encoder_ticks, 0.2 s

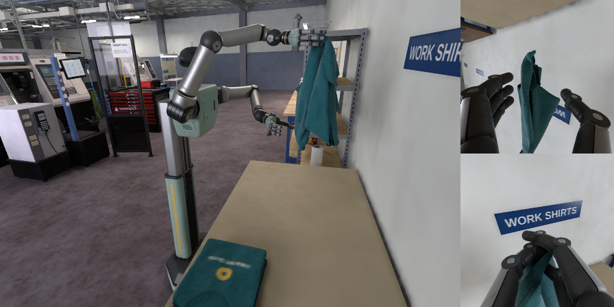R joints 153 -1 -123 70 -72 -15 -99, 715 -86 887, 94 -34 -8, -34 -94 0, 0, tips 0 8 140, 23 -14 139, 0 19 152, -23 -13 139. L joints 93 60 -118 133 19 -32 -14, 567 55 436, 76 -63 -17, 64 77 0, 80, tips 0 49 145, 23 -47 147, 0 -48 147, -23 -48 147. Torso joints 873. Base. Camera 686 -1312 822, -29 88 -36, 95 30 -3
3789,2037,648,2847,1227,1874,918,0,0,8,140,23,-14,139,0,19,152,-23,-13,139,3101,2725,701,3563,2268,1686,1893,80,0,49,145,23,-47,147,0,-48,147,-23,-48,147,873,0,0,2048

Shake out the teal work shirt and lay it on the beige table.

3789,2037,648,2847,1227,1874,918,0,0,25,126,23,-13,139,0,-16,137,-23,-14,139,3101,2726,701,3564,2268,1687,1892,80,0,49,145,23,-48,147,0,-48,147,-23,-49,146,873,0,0,2048
